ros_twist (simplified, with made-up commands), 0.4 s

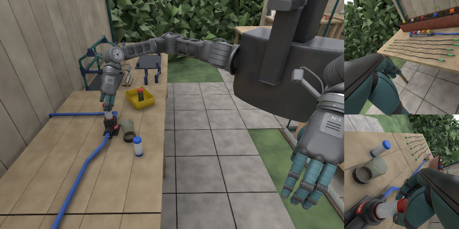R 496 -508 137, 34 -18 -92, 49 87 1, 24, tips 14 28 124, 25 67 125, 7 68 125, -10 42 56. L 449 215 283, 11 -7 -99, -97 -24 -9, 96, tips 15 12 123, 21 -106 124, 4 -106 125, -13 -107 122. Camera 801 243 614, -56 -60 -57, -73 69 -1

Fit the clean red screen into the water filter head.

right_twist: {linear: {x: -0.002, y: 0.001, z: -0.022}, angular: {x: 0.00, y: -0.01, z: 0.00}}
right_gripper: {position: 0.010}
right_thumb: {thumb_x: 0.003, thumb_y: 0.002, thumb_z: -0.004}
right_index: {index_x: -0.002, index_y: -0.003, index_z: -0.002}
right_middle: {middle_x: 0.000, middle_y: 0.000, middle_z: 0.000}
right_ring: {ring_x: 0.000, ring_y: 0.003, ring_z: -0.002}
left_twist: {linear: {x: 0.000, y: 0.000, z: 0.000}, angular: {x: 0.00, y: 0.00, z: 0.00}}
left_gripper: {position: 0.096}
left_thumb: {thumb_x: 0.000, thumb_y: 0.000, thumb_z: 0.000}
left_index: {index_x: 0.000, index_y: 0.000, index_z: 0.000}
left_middle: {middle_x: 0.000, middle_y: 0.000, middle_z: 0.000}
left_ring: {ring_x: 0.000, ring_y: 0.000, ring_z: 0.000}
